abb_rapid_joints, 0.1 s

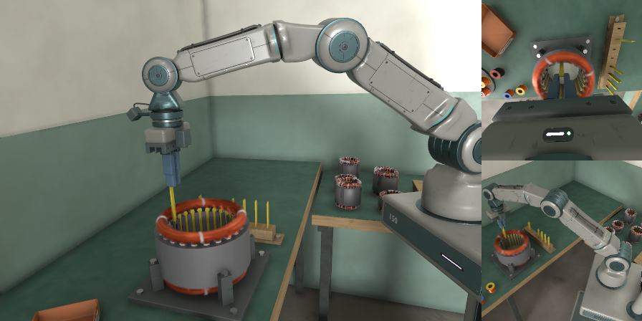R joints -1 49 -11 55 9 76 17, 718 -50 235, 1 0 -100, -44 -90 -1, 9. Torso joints 491. Base. Camera 650 639 459, -12 -96 -27, -99 13 -4
MoveAbsJ [-0.8,49.0,-11.4,55.1,9.2,76.4,17.1], vmax, fine, tool0;
g_MoveTo 8.7;
Set_torso [491.3];
Set_base [0.0,0.0,0.0];

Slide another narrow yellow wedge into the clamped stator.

MoveAbsJ [-1.5,49.7,-12.2,57.5,9.6,73.2,16.8], vmax, fine, tool0;
g_MoveTo 0.0;
Set_base [-0.1,0.0,0.0];
